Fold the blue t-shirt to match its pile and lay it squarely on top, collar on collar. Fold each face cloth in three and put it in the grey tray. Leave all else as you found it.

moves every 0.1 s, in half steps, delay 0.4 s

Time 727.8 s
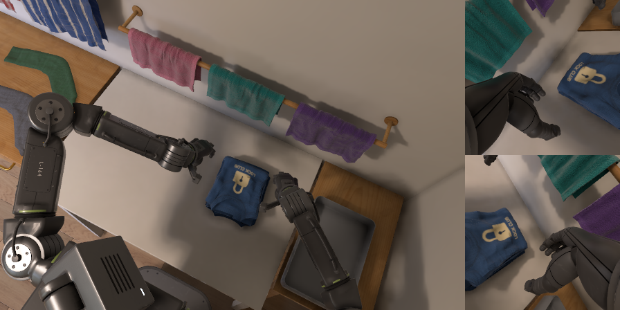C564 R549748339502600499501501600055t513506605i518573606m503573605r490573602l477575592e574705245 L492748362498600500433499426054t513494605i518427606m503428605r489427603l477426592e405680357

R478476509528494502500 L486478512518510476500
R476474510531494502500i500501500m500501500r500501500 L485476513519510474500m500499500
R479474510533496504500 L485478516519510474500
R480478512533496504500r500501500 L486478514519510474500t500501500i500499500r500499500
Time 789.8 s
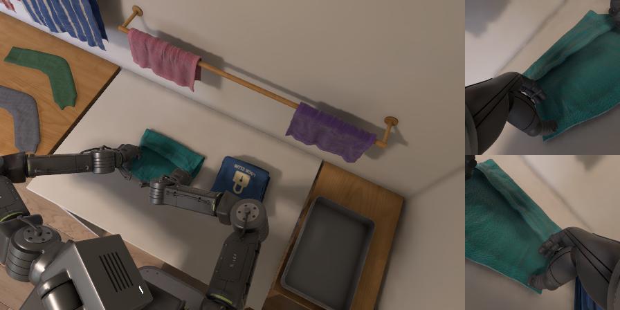C564 R470791359499600498544503590039t512514605i518565606m503566606r489566602l477567592e524720307 L430791378499600497456497410039t512487604i517435605m504435605r489434602l477433592e351724336

R500452483501500499500e495434509 L487454490
R501450484501500499500e497438506 L487450490501500499500
R501452484501500499500e499444501 L490452490503500500500
R500464489e500464500 L493462493
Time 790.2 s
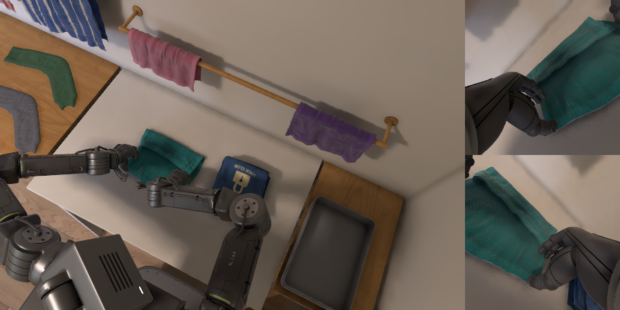C564 R469787356499600499545501589039t512514605i518565606m503566606r489566602l477567592e524713309 L428786376499600499455499411039t512487604i517435605m504435605r489434602l477433592e348721335

Re500484500
hold
hold
hold
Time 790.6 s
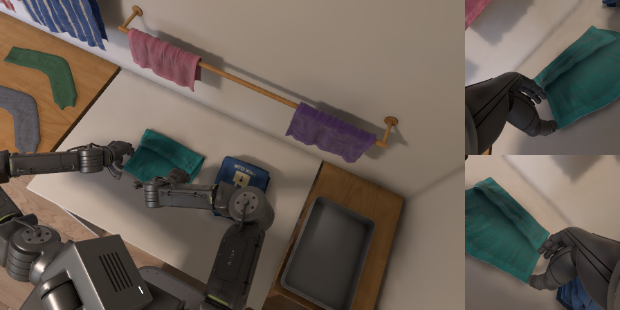C564 R469778354500600500545500590039t512514605i518565606m503566606r489566602l477567592e524702310 L426778375500600500455500411039t512487604i517435605m503435605r489434602l477433592e345716333

hold
L500498497
R503498497
hold
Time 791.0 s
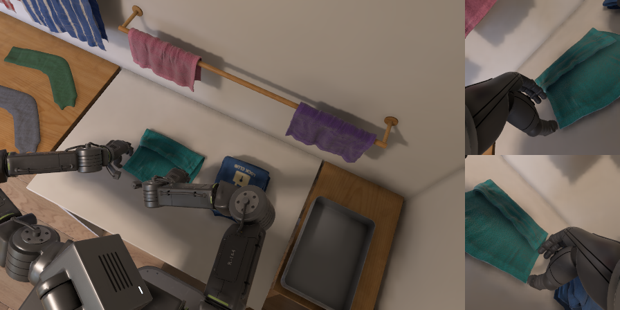C564 R469776353500600500545500590039t512514605i518565606m503566606r489566602l477567592e523700310 L426776375500600500455500411039t512487604i517435605m504435605r489434602l477433592e344715332

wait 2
R501500499
R501504499503500500500 L500504497
R500508497 L501508496501500499500
R500512497 L501512496
R500512497 L501512496
R500512497 L500512497
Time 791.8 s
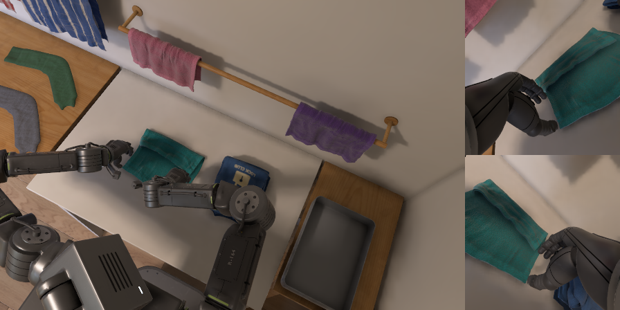C564 R469776353500600500545500590039t512514605i518565606m503566606r489566602l477567592e524700310 L425776375500600500455500411039t512487604i517435605m504435605r489434602l477433592e344714332

R497512497501500499500 L500512497
R497514497 L500512497501500499500
R498514496503500500500e500518500 L501512496
R500514497e501524499 L501512496
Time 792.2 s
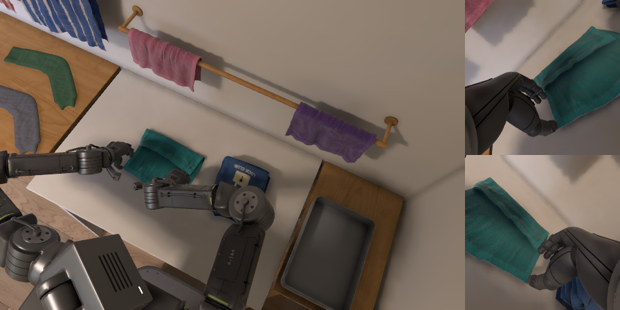C564 R469778353501600501544499590039t512514605i518565606m503566606r489566602l477567592e523702310 L426778374501600501455501411039t512487604i517435605m504435605r489434602l477433592e344715332

R500512497e501524499 L501512496503500500500
R500512497501500499500e501518499 L501512496
R500514497e497518500 L501514496
R499512499e499522499 L501514496501498499500
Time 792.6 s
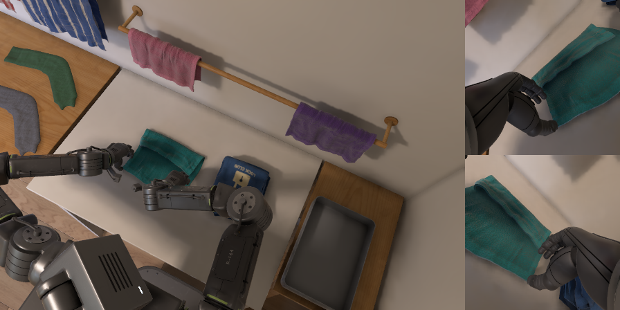C564 R468781353501600502545498590039t512514605i518565606m503566606r489566602l477567592e522704310 L425781374501600501455502411039t512487604i517435605m504435605r489434602l477433592e344716332

R499512499503500500500 L501514496
R500512497 L501512496
R500512497 L501512496
R498514496e499518499 L500512497503500500500
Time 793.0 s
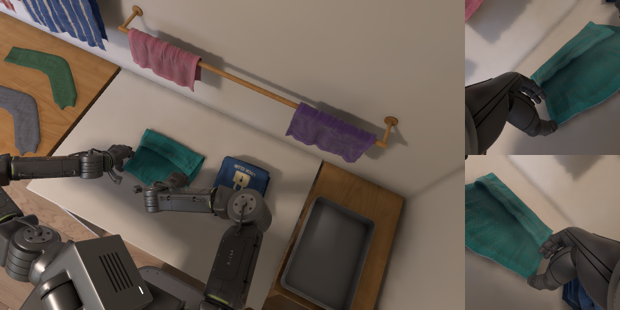C564 R468783353502600502544497590039t512514605i518565606m503566606r489566602l477567592e523707310 L426783374501600502455503411039t512487604i517435605m503435605r489434602l477433592e345717332

R498514496501498499500e500522497 L500512497
R500512497e500522497 L500512497
R500512497503500500500e500520497 L501512496501500499500
R500512497 L501514496
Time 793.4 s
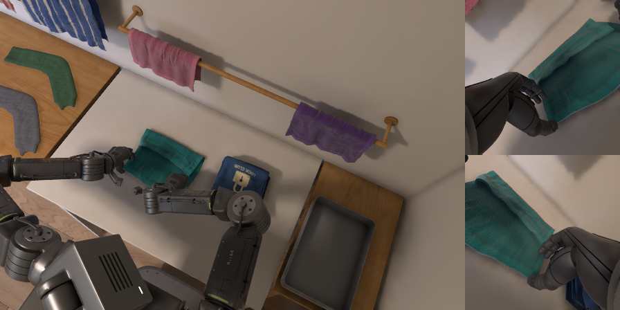C564 R468786353501600503545496589039t512514605i518565606m503566606r489566602l477567592e523710310 L426786374502600503456503410039t512487604i517435605m504435605r489434602l477433592e345718332

R500512497 L501512496
R499514499501500499500 L500512497
R499514499 L501512496503500500500
R500512497 L500512497
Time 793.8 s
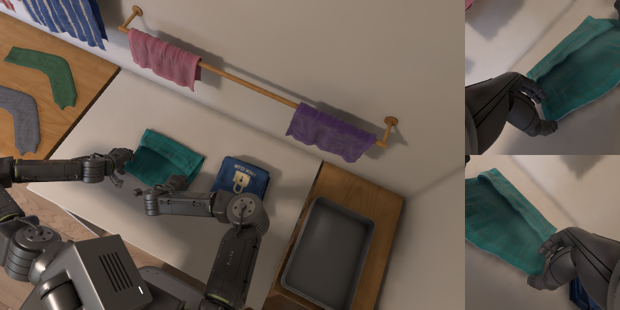C564 R468788353502600504544496590039t512514605i518565606m503566606r489566602l477567592e523714309 L426788374502600503456504410039t512487604i517435605m504435605r489434602l477433592e345720332

R500510497e501516496 L500512497
R503510497 L501510499
R501512499 L501510499
R501512499 L500510497
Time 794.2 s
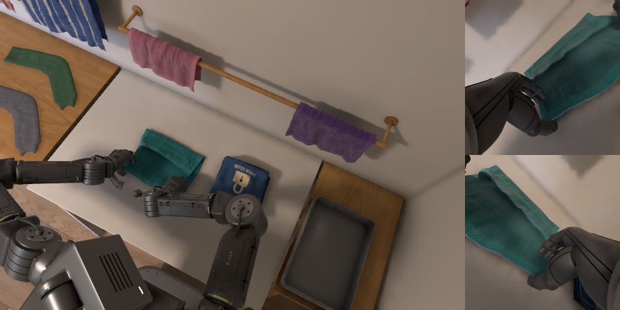C564 R467791353502600505544495590039t512514605i518565606m503566606r489566602l477567592e522716309 L426791373503600504456505410039t512487604i517435605m504435605r489434602l477433592e346721332

R500510497 L500512497
R500510497e501518496 L500510497
R500510497 L500510497
hold
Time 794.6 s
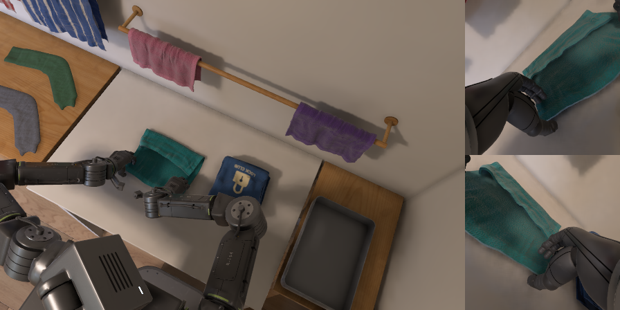C564 R468793353502600505544495590039t512514605i518565606m503566606r489566602l477567592e522718309 L426793374503600505456506410039t512487604i517435605m504435605r489434602l477433592e346722332

R501502499
L503500497
hold
hold
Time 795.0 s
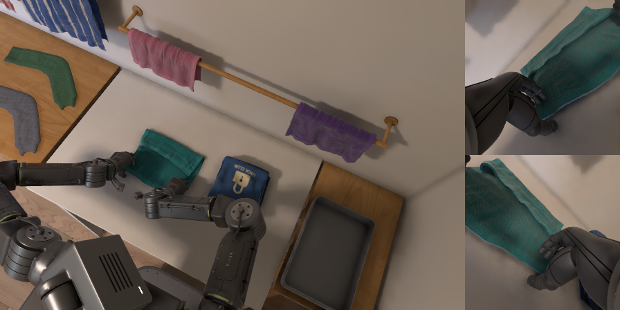C564 R467795353503600505544495590039t512514605i518565606m503566606r489566602l477567592e522721308 L426795374503600505456506410039t512487604i517435605m503435605r489434602l477433592e346723332

hold
hold
L501498499
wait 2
R500500497 L501500499
R500502497 L501502499
L501504499
R501504499 L501504499
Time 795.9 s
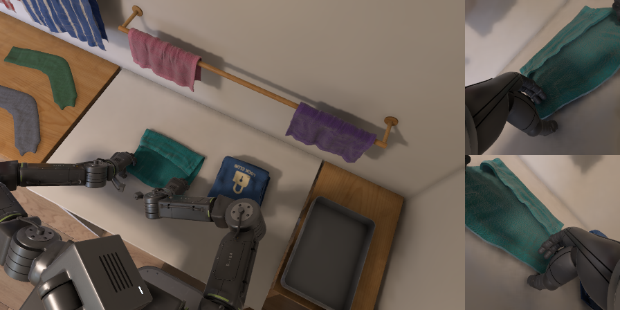C564 R468795353503600505544494590039t512514605i518565606m503565605r489566602l477567592e522721308 L426795374503600505456506410039t512487604i517435605m503435605r489434602l477433592e347723332

L500504497
L500506497
hold
R501504499i499500500 L501504499
Rt500501500i500498500m500498500r500498500l500499500 Lt501498500i500501500r500505500l500504500
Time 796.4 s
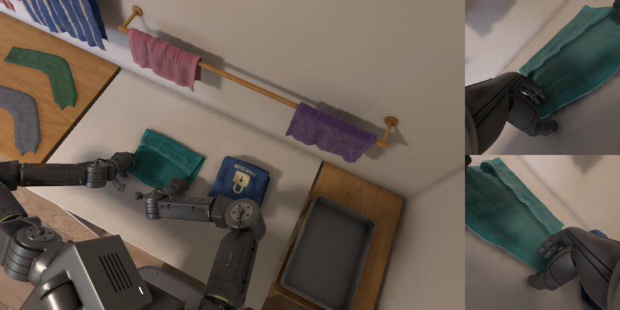C564 R467796353503600505544494590039t512514605i518565606m503566605r489566602l477567592e522721308 L426796374503600505456506410039t512487604i517435605m504435605r489434602l477433592e347724332

Ri500498500 Lt501492499i500504500m500502500r500506500l500505500
R503504500t501503500m500499500r500495500l500495500 L503504500t501484497i500508499m500504499
R504504501t501511498i500495499m500497499r500494500l500494500 L503504503t502473493i500514497m500507498l500502500
Rt502519496i500491498m500495499 Lt502478494i500513498m500508499r500503500l500503500
R503504503t503529491i499485497m500492498r500497500l500497500 L501502501t501489497m500506500r500505500l500505500
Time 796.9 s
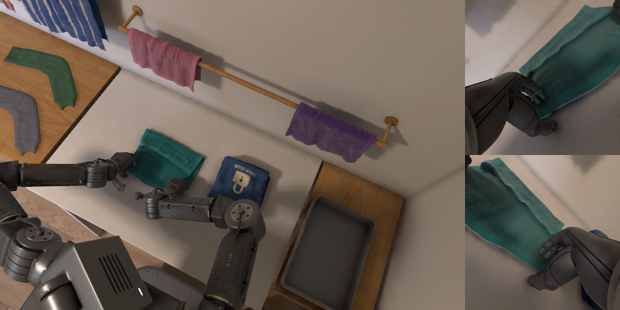C564 R467796353502600505544495590039t512514605i518565606m503565605r489566602l477567592e522722308 L426796374503600505456505410039t512487604i517435605m503435605r489435602l477434592e347724332

Rt502523492i499486497m500492499r500497500l500497500 Lt500500501m500504501r500506500l500506500
R501502499t501516494i500488497m500492499r500496500l500495500 L501502499t500504503i500503500r500506500l500506500
R503502500t500506498i500492498r500495500l500494500 L501504499t500504502i500502500r500503500l500503500
Rt500501500i500494499m500497500r500495500l500495500 L501504501t499507503i500499501m500500501r500499500l500499500
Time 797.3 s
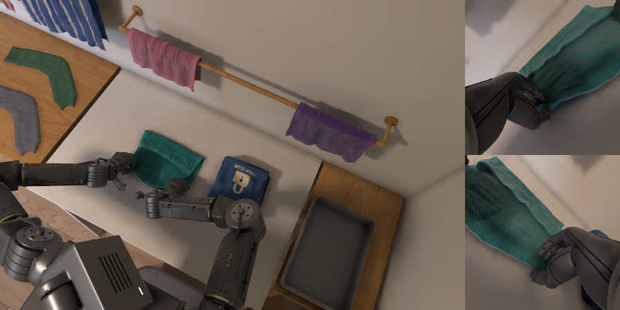C564 R468796354502600505544495590020t513527602i518558604m503561604r489559602l477561592e522722308 L426796374503600505456506410006t514462599i517446604m504442603r489441602l477439592e347724332

R501502501t499498502i500495500m500499501r500495500l500496500 Lt499513503i500496501r500497500l501497500
R501504501t499496503i500497500m500500501l501497500 L501504501t499514504i500495502
R503504503r500497500l501497500 L501504501t500505502i500497501m500498501r500502500l500502500
Rt500497502m500500501r500497500l500497500 L501506501t500494499i500501500m500499500r500505500l500505500
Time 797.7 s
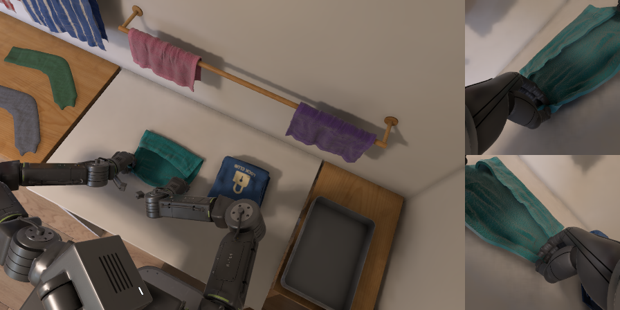C564 R468796355503600505544494590001t514539599i517552604m503553603r489554602l476555592e522722308 L427796375503600505456506410007t514466601i517448604m503445604r489447602l476445592e347724333

Rt500499501m500500501 L501506501t501484495i500506498m500502499
R503504503i500499500m500500501 L503506503t503475490i500511496m500505498
Rt500506498i500496499m500499500r500499500l500499500 L501504501t503476488i500513495m500506498
R504504501t501509497i500495499m500498500r500499500 L501502501t503481490i499512496m500505499l500501500
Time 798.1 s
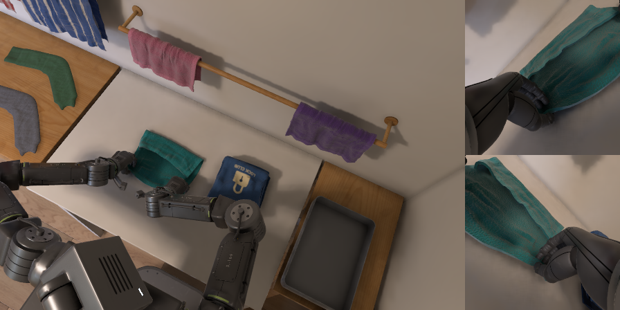C564 R468796355503600505544494590003t513535602i517550604m503551604r489550602l477551592e522722308 L427796375503600505456506410017t513475604i517447605m504445604r489446602l477444592e348725333

R504504501t502516492i500491497m500496499l500499500 Lr500501500
Rt502519490i499489496r500499500l500499500 L501504501t503481490i499513496m500504499l500501500
R503504503t503523488i499487495m500495498l500499500 L503504503t503480489i500514495m500505499r500502500l500502500
R503504503t503523488i499486495r500499500 Li500515495
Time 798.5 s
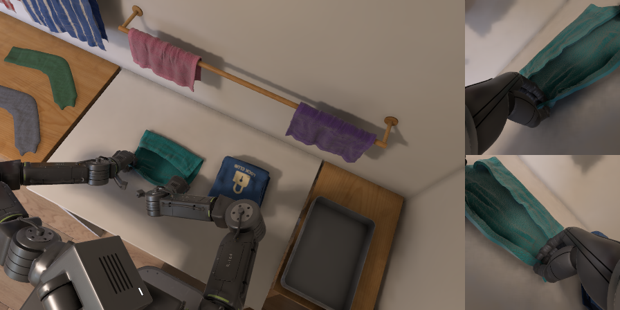C564 R468796356503600505544494590003t513534603i517549604m503550604r489547602l476549592e522722308 L427796376503600505456506410001t513463601i518450603m504449603r489450602l477448592e348725333

Ri500485494m501495498l500499500 L503506503t503479489m500505499r500502500l500502500
R504506501t504524487m501495498r500499500l500498500
R504506501i499484494m500494498r500499500 L501504501t503478488i500515494m501505498l500502500
R501504501m500494498r500499500 L501504501t503477488i500516494m501506498r500501500
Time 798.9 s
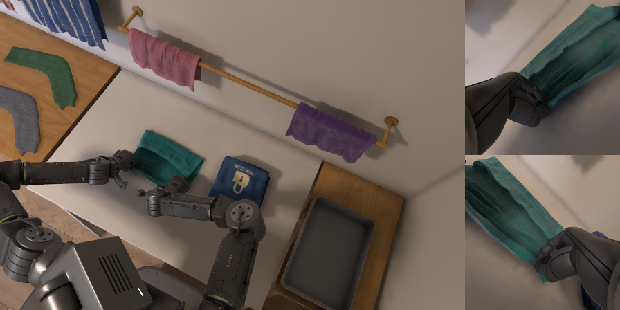C564 R469796356503600505544494590000t513536602i517549604m503547603r489546602l476548592e522722308 L427796376503600505456506410000t513463601i517450604m503450603r489452602l477450592e348725333

hold
Rt505524486i501484493m501494498r500499500l501499500 Lr500501500l500501500
Rt505525486 Lt503477487r500501500
Rr500499500 Li497517493m500507497r500501500l500501500
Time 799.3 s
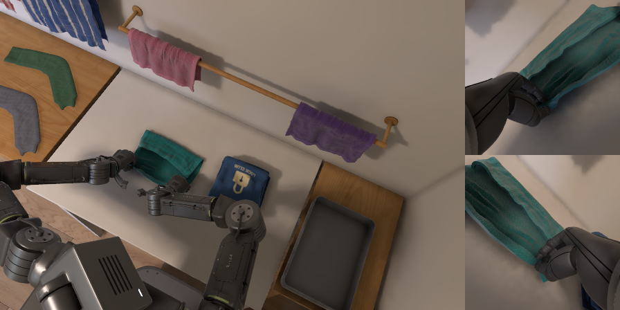C564 R469796356502600505544494590000t512537602i517548605m503547603r489545602l476546592e522722308 L427796377503600505456506410000t514463602i518450605m504451604r489453602l477452592e349725333

Rm500493497l500499500 Lr500501500
hold
Lt505477487
hold
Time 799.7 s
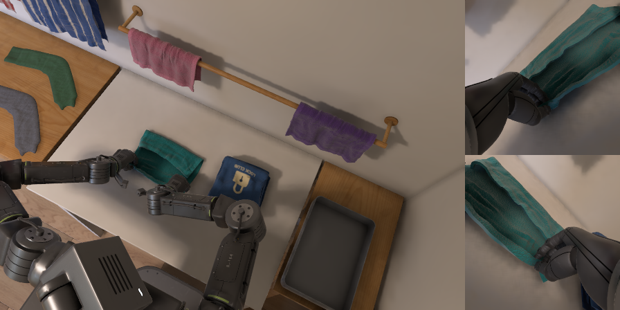C564 R469796357503600505544494590000t513537602i520547605m504547604r489544602l477545592e522722308 L428796377503600505456506410000t514462602i519450605m504451604r489454602l477453592e349725334

Lt505476487
hold
R501500499499500501500 L497500500497500503500
R501492501494500503500 L499490501493500504500r500501500l500501500
R502482504493498504500 L500482506492500506500
R504474507492498506500e507472504 L504472510492500506500
R507470507493500504500e506464506 L507468510493500504500i503518492
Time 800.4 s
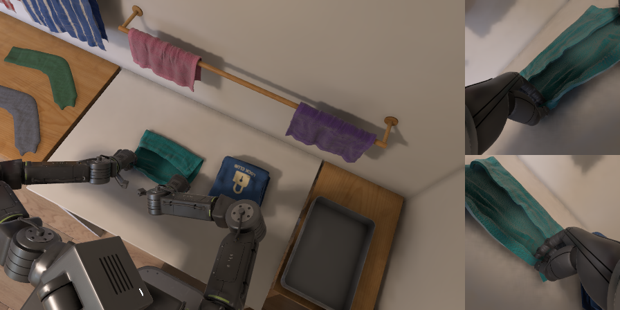C564 R469796357503600505544494590000t513537602i521546604m504547604r489543602l477545592e522722308 L428796377503600505456506410000t511462602i514450605m504451604r489455602l477453592e349725334

R509470511493500504500e502462507 L510468513493500504500
R510474515492500503500e499464507 L510472518492500503500i501519492m500508497
R512476520492500503500e503476503 L512474522492500503500
R513478521493500504500e504482501 L515474525492500503500i494514494r500501500
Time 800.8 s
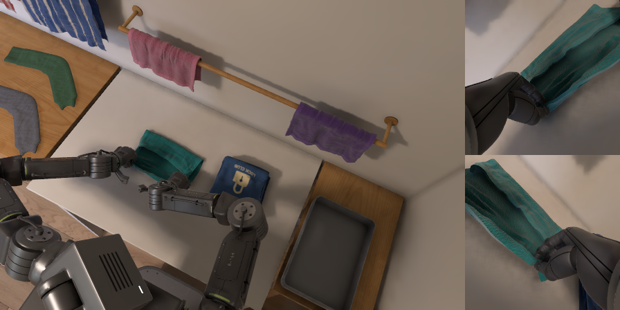C564 R469794358500600502544498590000t513537602i521546604m503547604r489543602l477545592e523720308 L428794378500600501456501410000t511462602i514450605m504451604r489456602l477454592e349724335

R515478522493500504500 L515478525493500504500t505478487l500501500
R516480524493500504500 L515480528493500504500t505478487m501510496
R516484527493500504500 L515484531493500504500i499514494
R516488527493500504500 L515486531493500504500
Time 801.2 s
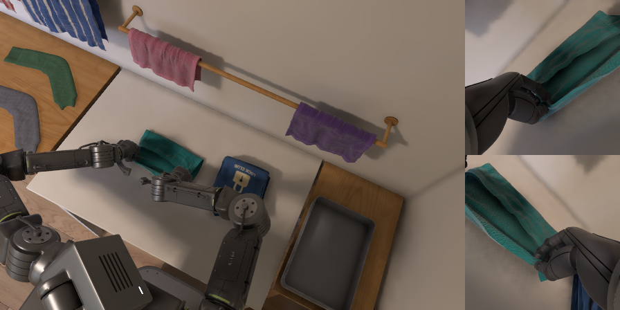C564 R470789360498600497544504590000t513537602i521546604m503547604r489543602l477545592e524713309 L429789381498600496456496410000t512460602i523457603m503450605r489456602l477454592e351723337

R516492527492500503500 L515490531493500504500
R517496525492500503500 L515494531493500504500
R515498525493500504500 L515498531493500504500
R516502524493500504500 L513502529494500503500
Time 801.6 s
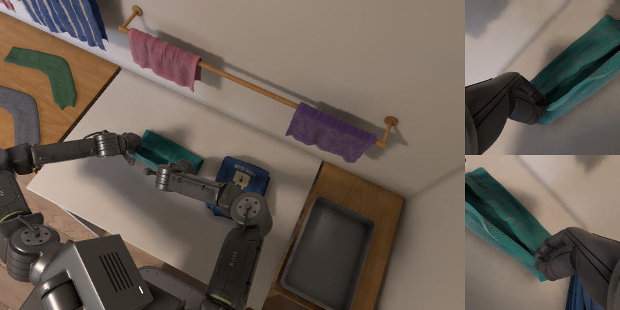C564 R473785365495600492543509590000t513537602i522547604m503547604r489543602l477545592e525711309 L432785386496599490456490411000t508459601i516455604m503450605r489457602l476455592e355723340

R515506522493500504500 L512506528494500503500
R515510520492500503500e492522500 L510510524493500504500
R513512518493500502500e490528499 L510514521493500504500
R510516515494500503500e487534499 L510518518493500504500
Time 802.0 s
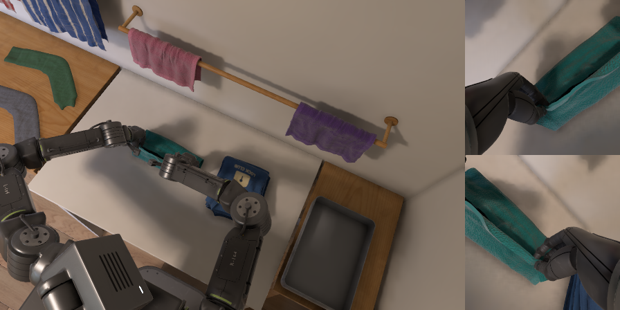C564 R475785370493599487543515589000t513537602i522547604m503547604r489543602l477545592e524712309 L435784392493599486456484412000t508460601i516455604m504450606r489457602l476455592e360724344

R510518513493500504500e489532497 L507520515493500504500
R509522508493500504500e486534497 L506522511493498504500
R507524504492500503500e486532497 L503524508494500506500
R504522501e486528497 L502520504496500504500
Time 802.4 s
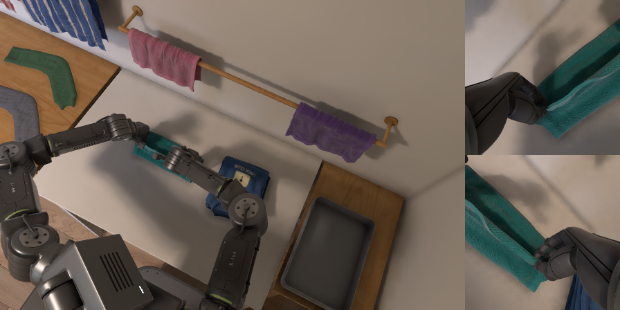C564 R477786374491598482543520588000t513537602i522547604m503547604r489543602l477545592e523714309 L437786396491598481456479412000t508460601i516455604m504450606r489457602l476455592e365726346

Re490518499 L499514501
hold
R503500494500500500500
hold
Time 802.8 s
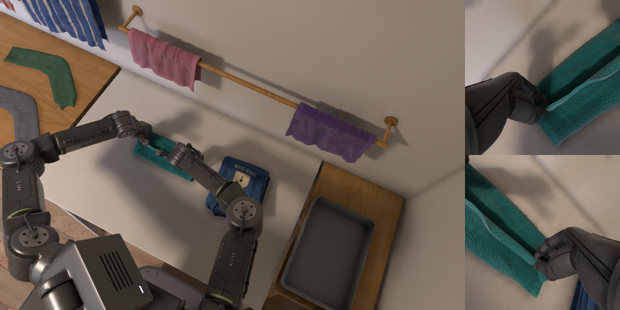C564 R478790376488597477542525587000t513537602i522547604m503547604r489543602l477545592e521720309 L438790399489597477457474413000t508460601i516455604m504449606r489457602l476455592e369728348

hold
R506500500 L502498504
R506500503500502500500 L504498510
R506500506e493512499 L509498514
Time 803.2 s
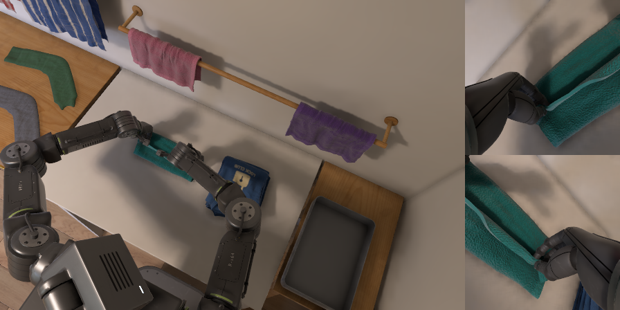C564 R478791376488597477542526587000t513537602i522547604m503547604r489543602l477545592e520722308 L438791399488596476457473414000t508460601i516455604m504449606r489457602l476455592e370729348

R507500507e491518497 L507498515
R509500505 L510498515
R509498505t503524487i495486494 L507496515
R506498503501500499500t502517492i495489496m500495499r500501500l500502500 L506496511503498500500t507485493i501510496m500508497r500499500l500498500
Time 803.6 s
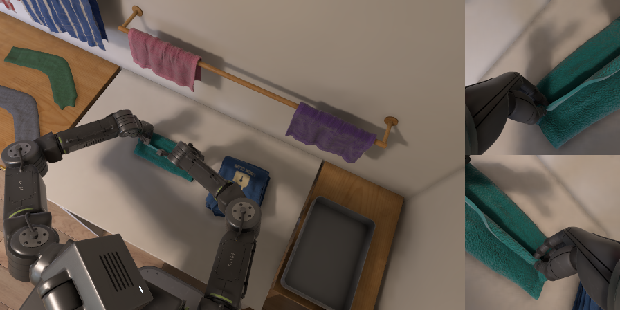C564 R479791377488597477542526587000t513537602i522547604m503547604r489543602l477545592e520722308 L439791400488596476457473414000t508460601i516455604m504449606r489457602l476455592e371729349

Rt500502499i497496499m500501500r500505500l500505500 L503498506504498498500t506499500i501502499m500504499r500495500l500495500
R503500500503500497500t500488502i498506500m500507501r500511500l500508500 Lt505515503i501491501m500497500r500491500l500491500
Rt500491502i499501500m500503501r500506500l500505500 L500500500504500498500t505512503i500495501m500501499r500495500l500495500
R503500503504500498500t500485502i499507500m500507501r500508500l500508500 L503498503504500498500t505516502i500491500m500496499r500492500l500492500
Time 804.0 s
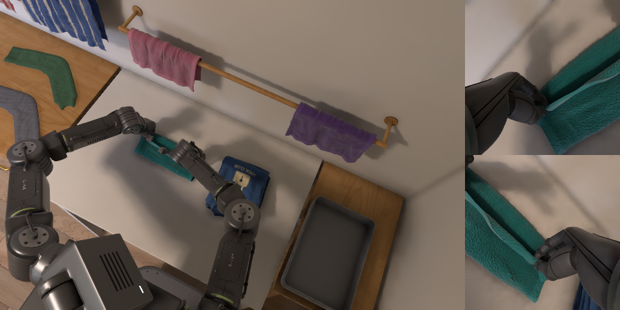C564 R480791379488596477542526587000t513538602i520547605m503547604r489543602l477545592e519724308 L440791403488596476457473414000t508460601i516455604m504449606r489457602l476455592e374729350

R504498504506500497500t500494501i500503500m500502500r500502500l500504500e496510499 L503498506506500497500t501506501i500497500m500499500r500497500l500497500
R506498506507500496500t500492500i500507500m500507500r500507500l500507500 L504498507506500497500t500507500i500493500m500493500r500493500l501493500
R506498506507500496500t500499500i500501500m500501500r500502500l500502500 L504498507508500497500t499501500i500498500m500497500r500497500l501497500
R504498507506500497500t500494500i500506500m500506500r500506500l500507500 L507498507508500497500t499506500i500494500m500493500r500493500l500493500
